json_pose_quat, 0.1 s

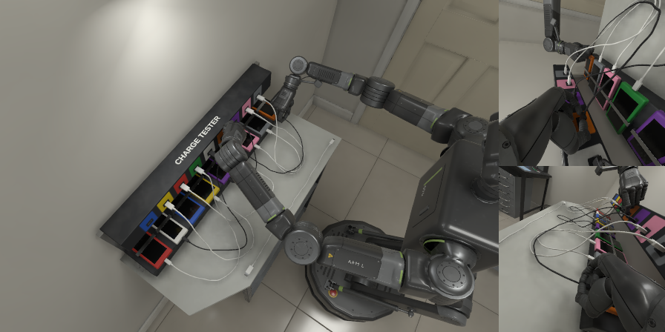R 603 -225 53, -10 15 -98, 23 97 12, 0, tips 18 40 106, 19 53 109, 7 45 63, -10 43 56, -22 42 51. L 719 40 187, 68 -13 -72, 19 98 0, 4, tips 18 -34 107, 18 -60 108, 7 -45 63, -11 -43 56, -22 -42 51. Base. Camera 376 510 1049, 22 -42 -88, -89 -46 -1
{"right": {"position": [0.603, -0.225, 0.053], "rotation": [0.060, -0.110, -0.990, -0.068], "gripper": 0.000, "thumb": [0.018, 0.040, 0.106], "index": [0.019, 0.053, 0.109], "middle": [0.007, 0.045, 0.063], "ring": [-0.010, 0.043, 0.056], "little": [-0.022, 0.042, 0.051]}, "left": {"position": [0.719, 0.040, 0.187], "rotation": [0.374, 0.089, 0.922, -0.036], "gripper": 0.004, "thumb": [0.018, -0.034, 0.107], "index": [0.018, -0.060, 0.108], "middle": [0.007, -0.045, 0.063], "ring": [-0.011, -0.043, 0.056], "little": [-0.022, -0.042, 0.051]}, "base": [0.000, 0.000, 0.000]}

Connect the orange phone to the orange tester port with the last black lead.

{"right": {"position": [0.612, -0.226, 0.054], "rotation": [0.055, -0.115, -0.989, -0.069], "thumb": [0.022, 0.065, 0.085], "index": [0.025, 0.028, 0.087], "middle": [0.007, 0.045, 0.062], "ring": [-0.011, 0.043, 0.056], "little": [-0.022, 0.042, 0.052]}, "left": {"position": [0.722, 0.040, 0.187], "rotation": [0.374, 0.089, 0.923, -0.036], "gripper": 0.000, "thumb": [0.020, -0.059, 0.088], "index": [0.024, -0.035, 0.089], "little": [-0.021, -0.042, 0.051]}}
